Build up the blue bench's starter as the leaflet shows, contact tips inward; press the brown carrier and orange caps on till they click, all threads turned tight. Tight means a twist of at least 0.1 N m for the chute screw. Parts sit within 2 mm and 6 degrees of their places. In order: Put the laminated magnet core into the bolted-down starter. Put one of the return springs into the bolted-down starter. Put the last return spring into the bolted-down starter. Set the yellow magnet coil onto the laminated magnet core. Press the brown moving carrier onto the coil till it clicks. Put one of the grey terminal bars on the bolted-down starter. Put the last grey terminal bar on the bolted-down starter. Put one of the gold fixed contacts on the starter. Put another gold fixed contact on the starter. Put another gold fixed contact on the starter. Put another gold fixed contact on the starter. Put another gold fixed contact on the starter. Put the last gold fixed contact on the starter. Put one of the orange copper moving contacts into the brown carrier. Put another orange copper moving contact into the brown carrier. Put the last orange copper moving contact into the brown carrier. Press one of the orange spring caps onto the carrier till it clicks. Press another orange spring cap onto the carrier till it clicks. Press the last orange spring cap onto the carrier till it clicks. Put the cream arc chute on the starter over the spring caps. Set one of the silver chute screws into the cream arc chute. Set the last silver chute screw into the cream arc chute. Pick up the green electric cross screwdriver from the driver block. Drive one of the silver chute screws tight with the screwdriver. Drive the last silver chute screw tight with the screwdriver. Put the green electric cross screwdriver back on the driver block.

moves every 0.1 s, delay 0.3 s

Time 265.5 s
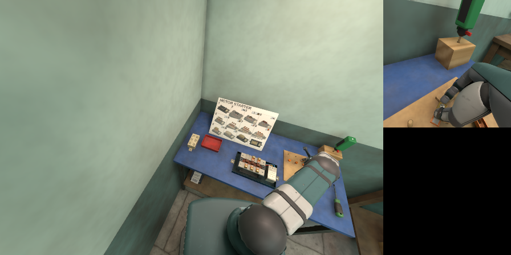C551 R700730365497591540600500506003t515534625i516560626m506544571e618625304

R497503503489486498500
R496503504490486498500
R496503504490486497500
R496502503490486496500
R497500502491486496500
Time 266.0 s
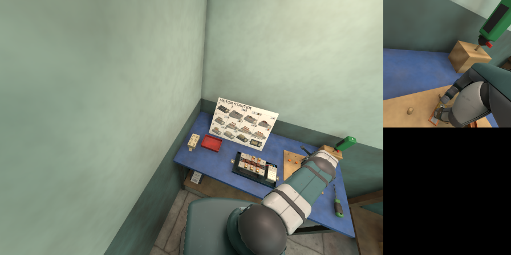C551 R700730366494598519595500531003t515534625i516560626m506544571e617627305

R497501502491486495500
R497501503492486495500
R498501502492486495500
R498501501493489496500
R499501500497494498500
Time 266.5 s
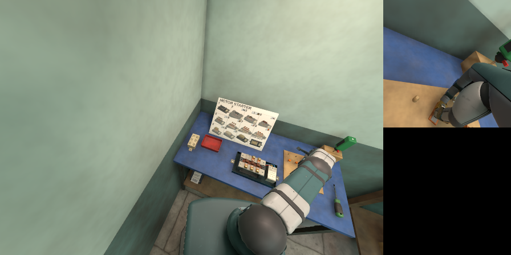C551 R698731366499600501584500555003t515534625i516560626m506544571e615630306

R499501501
hold
hold
Rt500502499i500498499
Rt501500500i500500501
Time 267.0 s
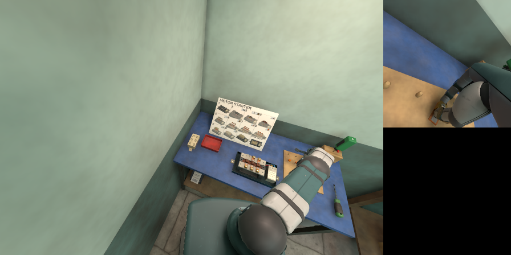C551 R698731367505600493576501565003t515534625i516560626m506544571e615630307

R499500499t500498500i500502500
Rt500495500i500504499
R500500500t500493500i499506499m500500501
Rt500494500i499504499m500500502
Rt501495500i500501500
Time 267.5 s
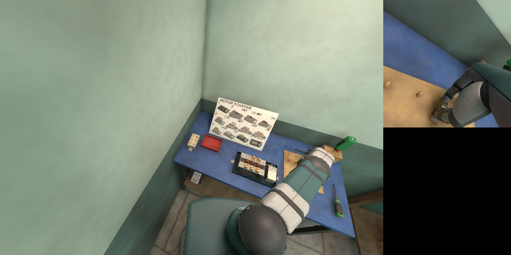C551 R698731367505600493576501565005t515533624i516562627m506544571e615630307

Ri500499500m500500502
Rt501500500
Rt500502500
hold
Rt500502500
hold
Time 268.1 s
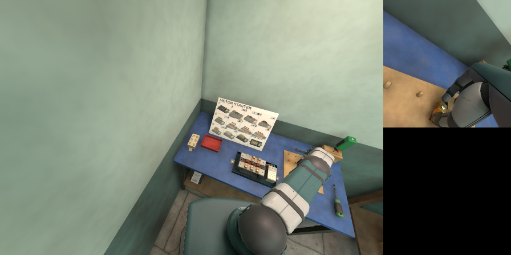C551 R698731367505600493576501565013t515527624i515565626m507543574e615630307

hold
R501501500499499499500
R502501500499498499500
R501501499499498499500
hold
Rt499500500
hold
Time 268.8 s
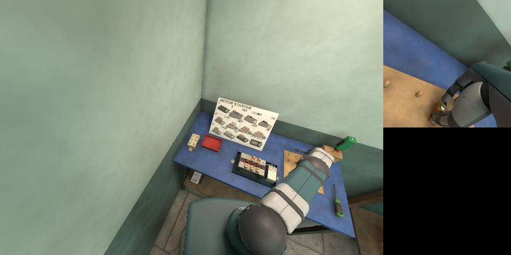C551 R698731367506600493575501566011t516529624i515565626m507543574e615630307

Rt499504500i500494500
hold
Ri501494500
Rt500504500i501493500
Rt500504500i500499499
Rt500502500i500496499
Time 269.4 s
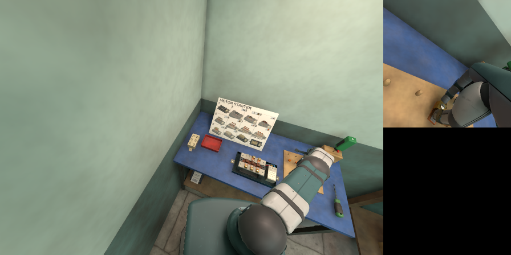C551 R698731367506600492574501567006t515532624i515561626m507544574e615630307

Rt501506498i501492497m500500499
Rt501507498i502490497m500500497
hold
Rt501508498i502490497m500500497
Rm500500497
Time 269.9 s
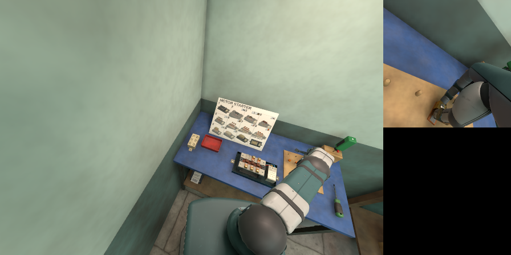C551 R698731367506600492574501567004t515533624i516559626m507544573e615630307

Rm500500497
hold
Ri501491497m500500497
R499498500
R499492500
R501473501m500500497
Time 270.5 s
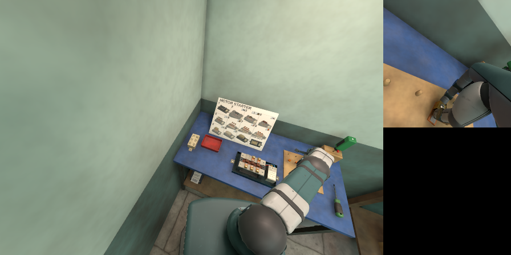C551 R698731367506600492574501567003t515533624i516558626m507544568e615630307

R500455501
R492449503500499500500
R482454506500498501500m500501498
R469467510500497501500
R457481513500496501500
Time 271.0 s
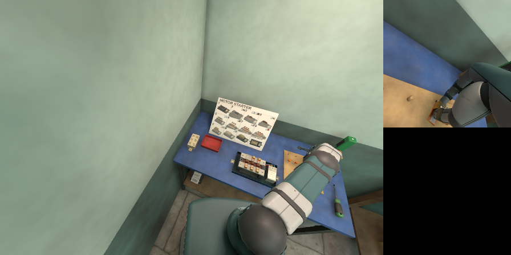C551 R698723367506600492574500567004t515533625i516558626m507544565e616617307

R451491513500495501500
R448497513500494501500
R447500511500494501500
R448500509500495502500
R447500507501495502500
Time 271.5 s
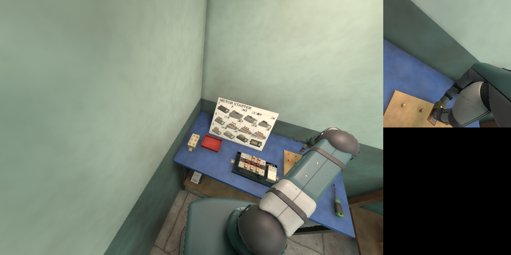C551 R680705372506600494570500572004t515533625i516558626m507545562e609592311

R446500505501494501500
R446500503500494501500
R446500501500494502500
R447500499500494502500
R447500497501494502500
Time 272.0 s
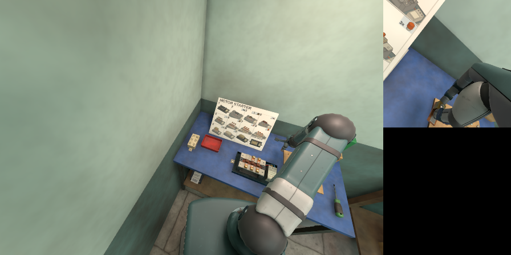C551 R651705376506600496562500579004t515533625i516558626m507545562e599580316

R447500495501494501500
R447500492500494502500
R448500490500494502500
R450502488500494502500
R456513488500495501500
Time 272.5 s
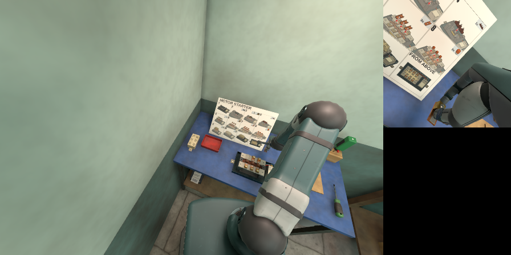C551 R623705374504600498552500585004t515533625i516558626m507545562e588572319

R465521490501496501500
R480516494500498501500
R493506499
hold
hold
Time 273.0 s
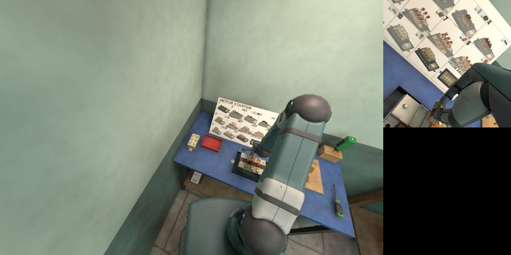C551 R599710368502600499543500590004t515533625i516558626m507545562e580571324

R499504501
R499508500
R500508500500500500500
R500506500
R500505500
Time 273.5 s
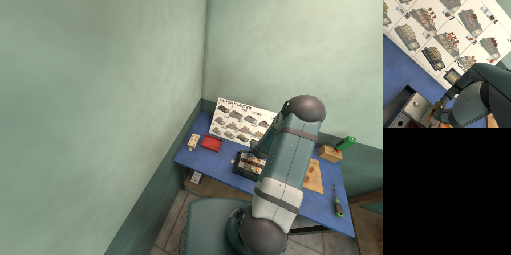C551 R597712368502600499543501590004t515533625i516558626m507545562e579573325

R500504500
R500503500t502509497
hold
hold
hold
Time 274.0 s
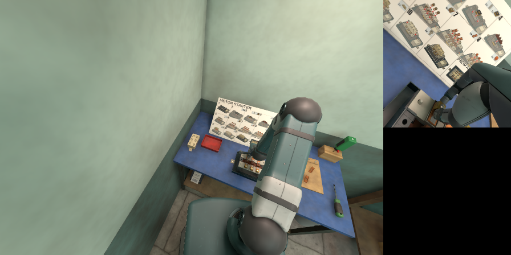C551 R597715368502600499543501590004t515533625i516558626m507545562e580576327

R500500500t500505499i500496499
Rt500500501i500500501
Rt500498500i500502500
Rt500496500i500504500
R500500500i500503499
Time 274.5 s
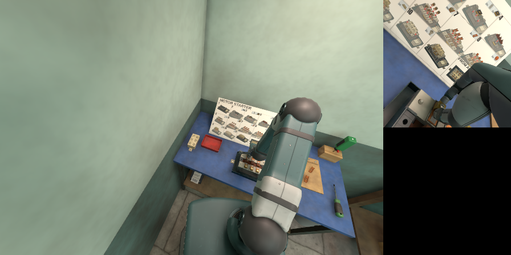C551 R596715368502600499543501590005t515532624i516558626m507545562e580576327

Rt500497500
Rt500497500
Rt500499500
hold
Ri499502500m500500501
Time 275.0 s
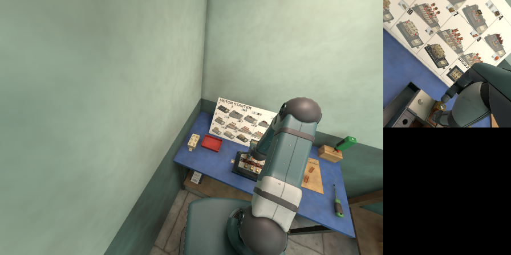C551 R596715368501600498543501590011t515528624i516562626m507545562e580576327

hold
Ri500501500
hold
R501499500t500497500i500504500m500499502
R506485499501502500500t500496500i500505500m500501504
R512469498502506501500t500498500m500499506
R520472497504510503500m500499503
R528487495505514504500m500497505
R534497495506516504500m499499504
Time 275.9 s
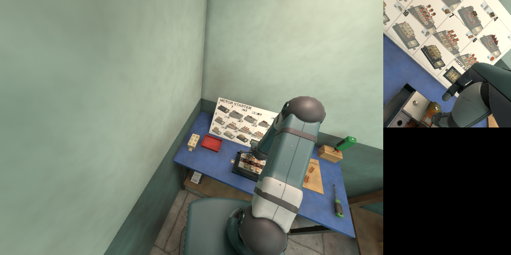C551 R598713367501600499544500590015t515526624i515567626m507545565e580574325

R535500494506516504500m499500505
R534500491506516504500m500500502
R534500489507516503500m500501502
R536501488507516503500
R536501487507516503500
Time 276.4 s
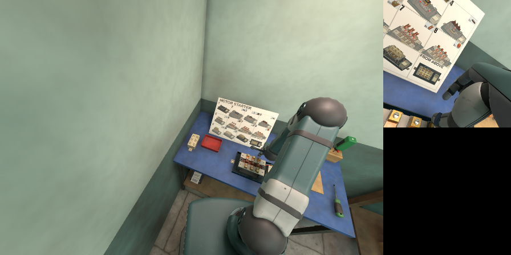C551 R612705366496599509565496576016t515525624i516569626m506543572e586569319

R535500486508516503500
R535500485508516503500
R534500483508516503500
R534500482508516502500
R535501481508515502500
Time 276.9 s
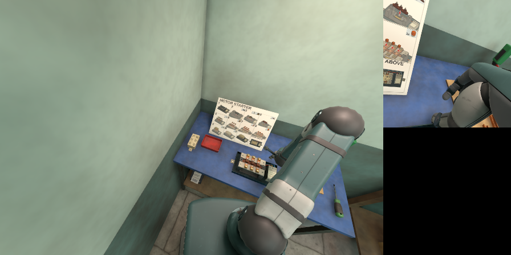C551 R632705360494596526587492548016t515525624i516569626m506543574e596572313

R534501479508515502500
R534500478508516502500
R533501477509516502500
R532501475509515502500
R533500474509515501500
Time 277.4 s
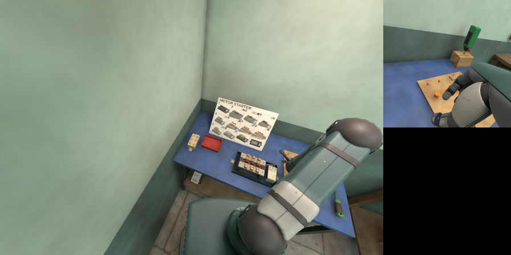C551 R651705350499591542598492519016t515525624i516569626m506543574e605576307

R532503473509515501500
R531506472509515501500
R530515471509514501500
R527527472508513501500
R520538479506510500500
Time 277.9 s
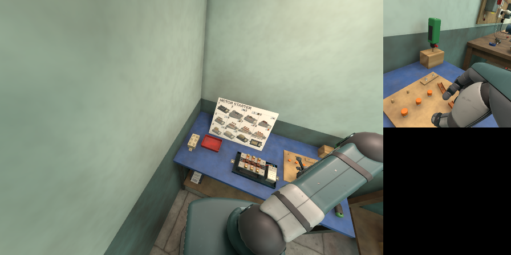C551 R668706338510582556599495489016t515525624i516569626m506543574e613581298

R511545487504506500500
R504533493
R501513496
hold
R500500499
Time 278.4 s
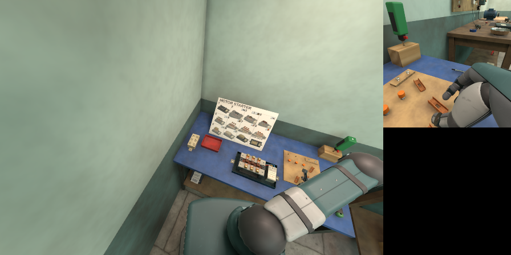C551 R679724328520576562596499471016t515525624i516569626m506543574e622599293

R501501501
R513508507
R527515514
R523517512
R509514504
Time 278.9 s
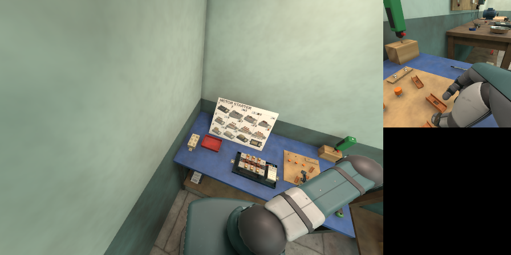C551 R679725328520576562596498471016t515525624i516569626m506543574e623602293

R501508499
hold
hold
Rt499503500i500496500
Rt499505500i500494500
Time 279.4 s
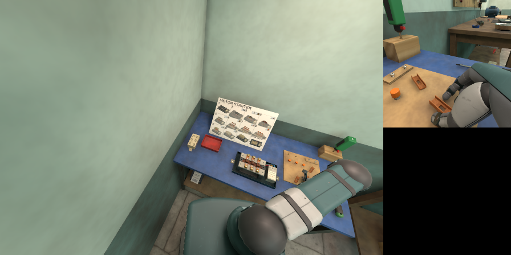C551 R688732332520576562596498471016t516525624i516569626m506543574e624611294

hold
Rt499505500i500494500
Rt498505500i500494500
Rt498505500i500494500
Rt498502499i500497499
